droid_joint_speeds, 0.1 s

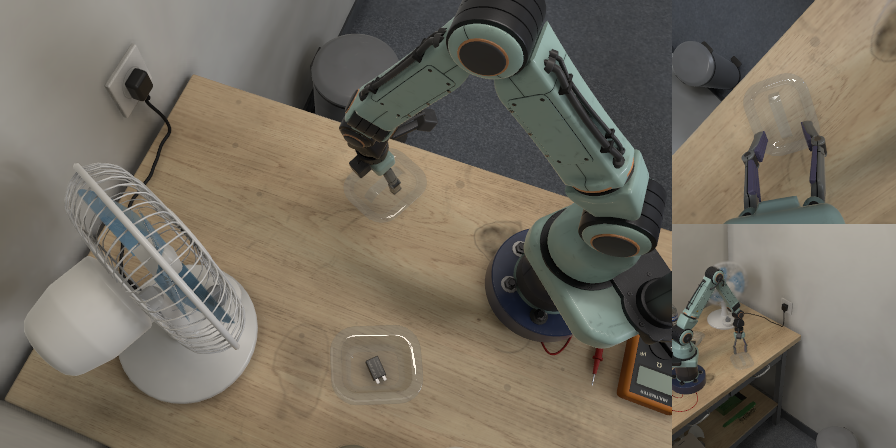R joints 46 37 -3 124 12 25 -68, 156 -251 64, -23 -6 -97, -27 96 1, 45. Camera 388 108 885, -15 -35 -92, -92 40 -1

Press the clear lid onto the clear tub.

[0.02, 0.01, -0.01, -0.01, -0.01, -0.01, -0.02, 0.51]
